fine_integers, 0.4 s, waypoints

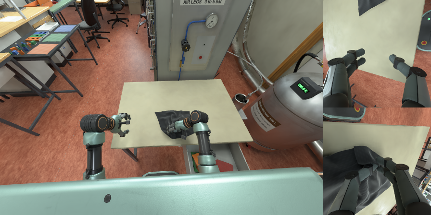R 407 -72 808, 5 59 -81, -2 81 59, 0, tips 0 -7 146, 12 6 147, -12 5 148. L 423 182 903, 39 -25 -88, -91 0 -41, 55, tips 0 37 145, 12 -35 147, -12 -35 146. Base. Head -3 55. Camera 124 -3 1492, 57 -3 -82, -5 -100 0
40728,-7198,80773,27,29355,9496,0,0,-660,14632,1151,573,14698,-1152,531,14808,42255,18244,90274,-20193,21371,-7102,5495,0,3677,14517,1152,-3547,14662,-1151,-3510,14639,0,0,0,-512,9602

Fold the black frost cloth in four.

40818,-7172,81291,24,29358,9494,2787,0,-2536,14520,1152,2404,14587,-1151,2329,14590,42244,18248,90273,-20195,21372,-7104,5505,0,3693,14516,1152,-3564,14658,-1151,-3526,14626,-2,3,-1,-531,9607
